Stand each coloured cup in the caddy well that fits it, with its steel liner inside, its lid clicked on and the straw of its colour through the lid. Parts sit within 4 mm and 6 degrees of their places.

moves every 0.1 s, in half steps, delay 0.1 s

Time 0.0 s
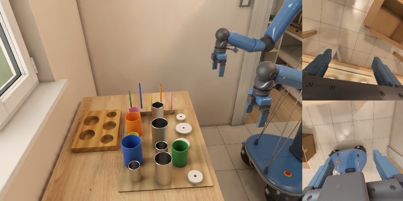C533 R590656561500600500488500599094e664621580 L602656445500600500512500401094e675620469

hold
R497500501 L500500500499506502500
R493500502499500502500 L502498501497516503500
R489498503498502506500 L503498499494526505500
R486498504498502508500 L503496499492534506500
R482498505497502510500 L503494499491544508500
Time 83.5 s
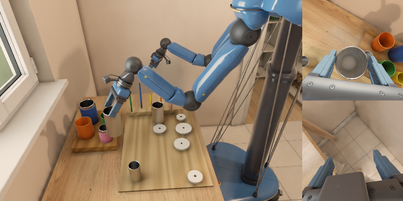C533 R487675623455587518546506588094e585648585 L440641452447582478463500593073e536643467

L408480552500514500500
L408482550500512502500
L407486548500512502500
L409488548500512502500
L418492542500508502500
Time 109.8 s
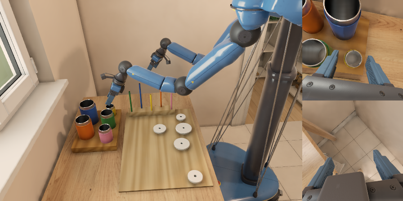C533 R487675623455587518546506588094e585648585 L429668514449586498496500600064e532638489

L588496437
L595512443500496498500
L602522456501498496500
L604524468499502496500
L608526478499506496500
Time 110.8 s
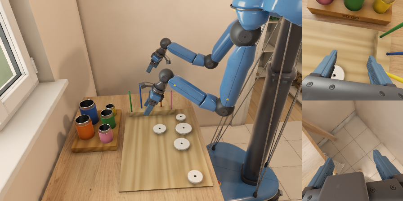C533 R487675623455587518546506588094e585648585 L483677497451587501501500600070e577657473

L607528504499514496500
L607526514499518496500
L603526529500524498500
L600526542502530498500
L586524545502530498500
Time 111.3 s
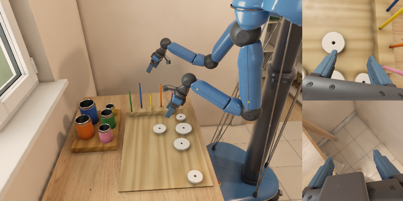C533 R487675623454587518546506588094e585648585 L515685503455589510523500597070e607654456

L569522542500526498500
L549524535500520498500
L533524526502516498500
L519520515502510498500
L509514506
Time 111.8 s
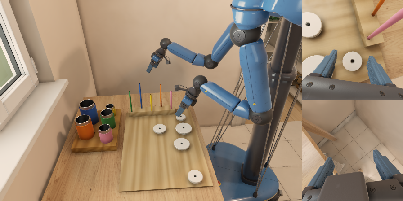C533 R487675623455587518546506588094e585648585 L528691511458589518540500592070e610651447

L503508504500502500500
hold
hold
hold
L498512500
L498524500500498500500
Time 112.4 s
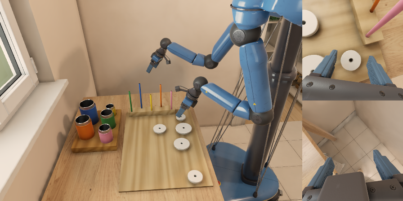C533 R487675623455587518546506588094e585648585 L528692511458589518540500591070e610651446

L498526500
L500526500
L500524500
L500520500500500500460
L500514500500500500460
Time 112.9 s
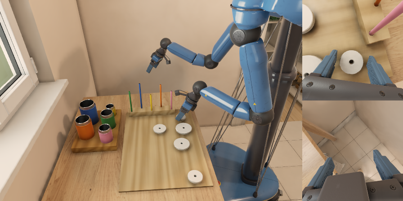C533 R487675623455587518546506588094e585648585 L527700512458589518540500592070e610651446

L500508500500500500460
hold
L500500500500500500460
L500500500500500500460
L500500500500500500490
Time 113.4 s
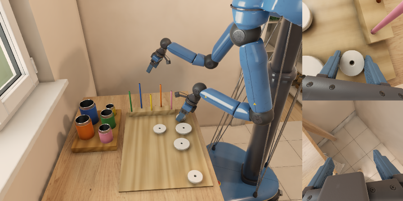C533 R487675623454587518546506588094e585648585 L527702512458589518540500592055e610651446

L500500500500500500490
L500500500500500500490
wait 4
L500486498
L495470497500498500500
L482460489500490500500
L461456479500482500500
L435462468500474500500
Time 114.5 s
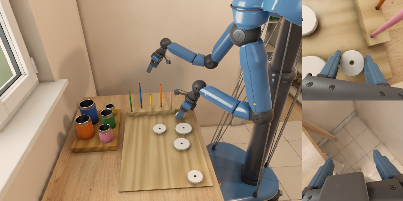C533 R487675623454587518546506588094e585648585 L526696510458589517536500593055e610652448

L413470459500468500500
L403476461500466500500
L398478468498468500500
L396474477498474500500
L397470485498480500500
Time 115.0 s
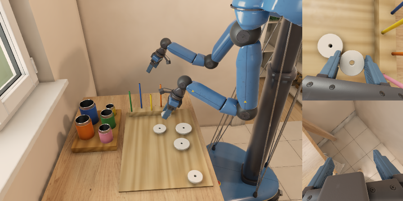C533 R487675623454587518546506588094e585648585 L502688501455589505509499600055e597657463

L399466493498482500500
L398462501500484502500
L399460505500486502500
L401460506500488500500
L401462513500490500500
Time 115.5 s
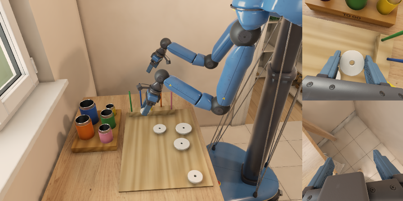C533 R487675623454587518546506588094e585648585 L474678499455589497492500600055e570656475

L401464517500492500500
L401470525500494502500
L402476531500496502500
L404486541
L407496548
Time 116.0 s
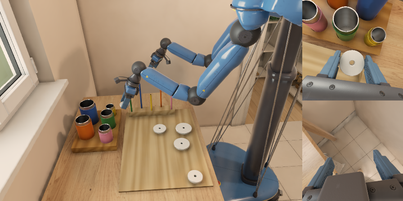C533 R487675623455587518546506588094e585648585 L446670505456589493485500599055e542646484

L422506549
L437512544500502502500
L456518535
L470522524
L484522513500502502500
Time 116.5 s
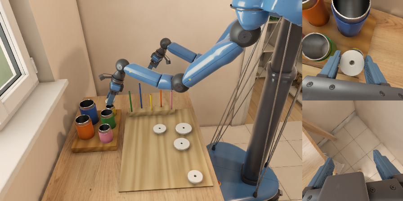C533 R487675623455587518546506588094e585648585 L426672516456589493485500599055e526632492

L495518507
hold
hold
hold
L502508500
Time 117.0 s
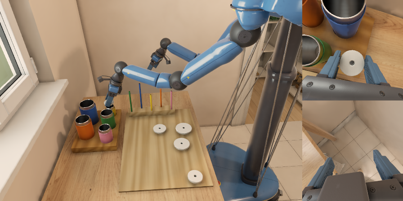C533 R487675623455587518546506588094e585648585 L423675518455589494486500599055e524630493

L502516498
L502516498
L500514500
L500514500
L500514500
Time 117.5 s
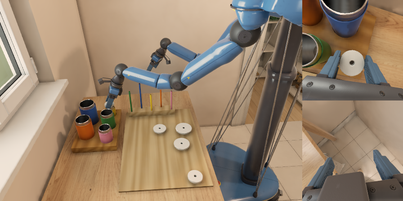C533 R487675623455587518546506588094e585648585 L423679518455589493486500599055e524630493

L502518500500500498500
L502526500499500496500
L502530500
L502534500
hold
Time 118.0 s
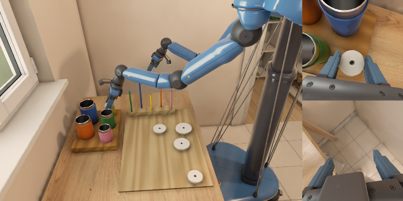C533 R488675622454587518546506588094e585648585 L423680518455589493486500599055e524629493

L502534498501500494500
hold
hold
L504518497500500498500
L502502498500500500500
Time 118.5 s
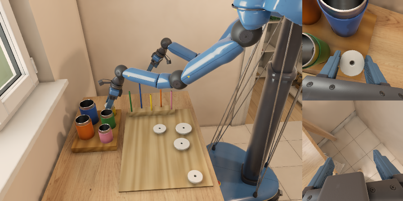C533 R488675623454587518546506588094e585648585 L423681518455589494486500599055e523629493

L500490498
L502480500
L502472500
L502474500
L502484500
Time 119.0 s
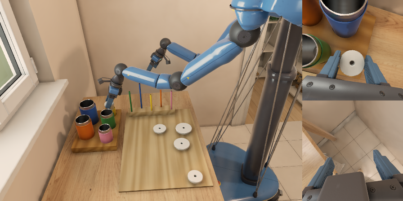C533 R487675623455587518546506588094e585648585 L423677518455589494486500599055e524630493

hold
hold
hold
L500498500
hold
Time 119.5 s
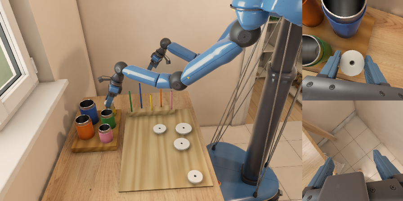C533 R487675623455587518546506588094e585648585 L423676518455589494486500599055e524630493

L500506500
L500518500
L500522500
L500518500500500500515
L500512500
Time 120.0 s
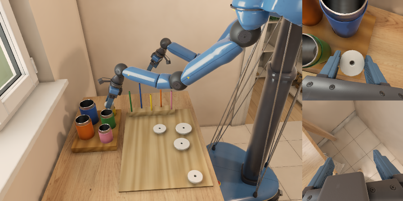C533 R487675623455587518546506588094e585648585 L423679518455589494486500599055e524630493

L500508500
hold
hold
hold
hold
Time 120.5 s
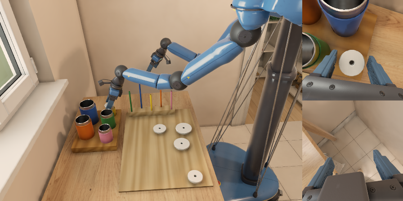C533 R487675623454587518546506588094e585648585 L423681518455589494486500599070e524630493

hold
hold
L502478500
L502454500
L509442492500496500500
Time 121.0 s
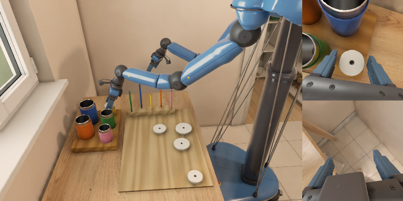C533 R487675623455587518546506588094e585648585 L423678518455589494486500599070e524630493

L521442480500492500500
L544464455500488498500
L565490435500484498508
L573514425500480498500
L575526423502478498500
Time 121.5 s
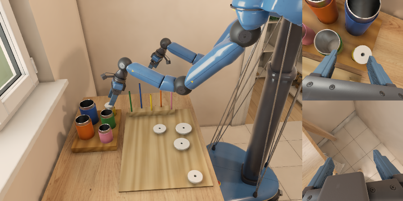C533 R487675623455587518546506588094e585648585 L433668509456589490478500597070e531637489

L575532423502476498500
L573532423500476498500
L573528421500474498500
L575524421500472498500
L574522419500470498500
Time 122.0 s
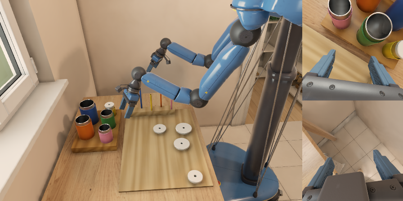C533 R487675623455587518546506588094e585648585 L453675488460590482456499590078e549650479

L574522419500468498500
L574520419500468498500
L574518419500466498500
L576516418500464498500
L577516420500464498500
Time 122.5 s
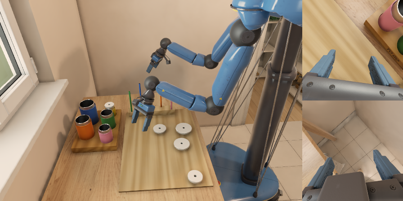C533 R487675623454587518546506588094e585648585 L475681463470591470429499571078e569656471

L573516423502462498500
L569516426502462498500
L568514428500464498500
L566512431500464498500
L565510433500462498500
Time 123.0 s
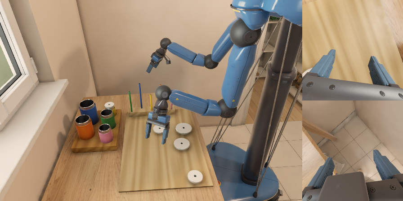C533 R487675623454587518546506588094e585648585 L494685445481591464411500545078e580658469

L563510435500462500500
L561510436500464500500
L561508438500464498500
L562506439500462498500
L562504439500462500500
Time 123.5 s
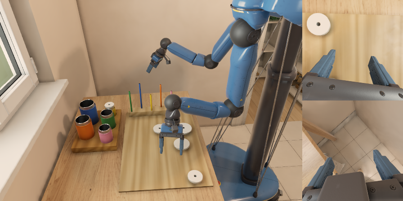C533 R487675623454587518546506588094e585648585 L511688426495592461401500511078e587658470

L561504438500464500500
L560504440500464498500
L553504447500468498500
L544506453500474500500
L536508463498480500500
